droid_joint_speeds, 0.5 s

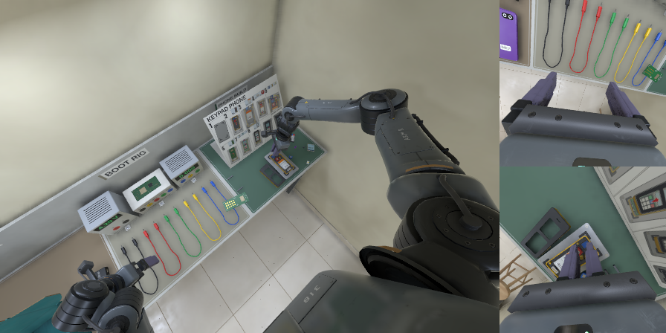R joints 62 55 -99 68 -51 8 -140, 470 -422 68, 2 21 -98, 90 -43 -8, 16. L joints -8 11 -6 128 38 -115 160, 370 269 227, 12 -10 -99, 9 -99 11, 94. Torso joints 600. Base. Head -40 66. Camera 206 -38 890, 31 -26 -91, -64 -77 0

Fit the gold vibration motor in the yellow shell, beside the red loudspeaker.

[0.10, -0.10, -0.21, -0.14, -0.10, 0.15, -0.66, 0.85, 0.00, 0.00, 0.00, 0.00, 0.00, 0.00, 0.00, 0.00, 0.000, 0.000, 0.000, 0.000, 0.00, 0.00]
